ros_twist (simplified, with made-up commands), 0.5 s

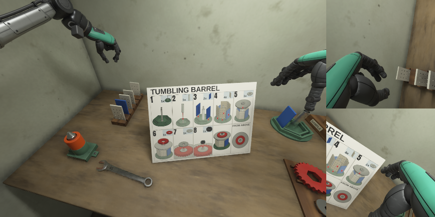R 410 -356 306, 0 0 -100, 100 0 0, 96, tips 15 -12 123, 21 106 124, 4 106 125, -13 107 122, -28 104 102. L 693 237 300, 28 12 -95, -53 85 -5, 20, tips 15 -29 125, 23 -65 126, 7 -65 125, -10 -40 66, -21 -39 60. Base. Head 0 36. Camera 125 0 495, 76 0 -66, 0 -100 0

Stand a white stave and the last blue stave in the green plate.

right_twist: {linear: {x: 0.000, y: 0.000, z: 0.000}, angular: {x: 0.00, y: 0.00, z: 0.00}}
right_gripper: {position: 0.096}
right_thumb: {thumb_x: 0.000, thumb_y: 0.000, thumb_z: 0.000}
right_index: {index_x: 0.000, index_y: 0.000, index_z: 0.000}
right_middle: {middle_x: 0.000, middle_y: 0.000, middle_z: 0.000}
right_ring: {ring_x: 0.000, ring_y: 0.000, ring_z: 0.000}
right_little: {little_x: 0.000, little_y: 0.000, little_z: 0.000}
left_twist: {linear: {x: -0.020, y: -0.024, z: -0.081}, angular: {x: -0.18, y: 0.18, z: 0.65}}
left_gripper: {position: 0.021}
left_thumb: {thumb_x: 0.000, thumb_y: 0.000, thumb_z: 0.000}
left_index: {index_x: 0.000, index_y: 0.000, index_z: 0.000}
left_middle: {middle_x: 0.000, middle_y: 0.000, middle_z: 0.000}
left_ring: {ring_x: 0.000, ring_y: 0.000, ring_z: 0.000}
left_little: {little_x: 0.000, little_y: 0.000, little_z: 0.000}
cmd_vel: {linear: {x: 0.000, y: 0.000}, angular: {z: 0.000}}
head: {pan: 0.00, tilt: 0.00}
